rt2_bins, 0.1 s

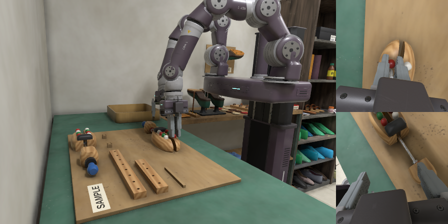R 362 -140 88, 25 59 -77, 92 -39 -1, 94. L 415 60 67, 1 17 -99, 100 -3 1, 15. Base. Camera 778 733 298, -43 -88 -19, -90 44 3

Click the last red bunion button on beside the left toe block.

0 128 128 128 128 128 128 0 128 128 128 128 128 128 255 128 128 128
